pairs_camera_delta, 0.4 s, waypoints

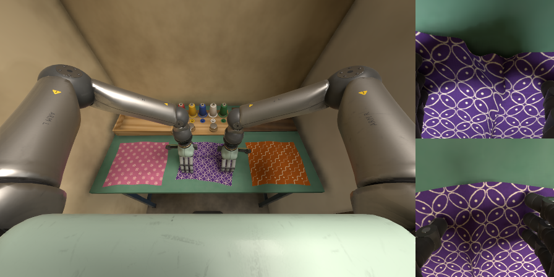R 100 114 735, -1 56 83, -4 83 -56, 85, tips 0 -52 145, 23 51 147, 0 51 146, -23 51 147. L -101 104 751, 1 56 83, 4 -83 56, 126, tips 0 74 145, 23 -74 146, 0 -74 146, -23 -74 147. Base. Head 0 56. Camera 1498, 0 -56 -83

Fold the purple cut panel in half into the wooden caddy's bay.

R: position x=+0 y=+2 z=+3 grip=+1 thumb thumb_x=+0 thumb_y=+0 thumb_z=+0 index index_x=+0 index_y=+0 index_z=+0 middle middle_x=+0 middle_y=+0 middle_z=+0 ring ring_x=+0 ring_y=+0 ring_z=+0 | L: position x=+0 y=+0 z=+2 rotation rx=-0.4 ry=+0.0 rz=+0.0 grip=-1 thumb thumb_x=+0 thumb_y=+2 thumb_z=-1 index index_x=+0 index_y=+0 index_z=+0 middle middle_x=+0 middle_y=+0 middle_z=+0 ring ring_x=+0 ring_y=+0 ring_z=+0
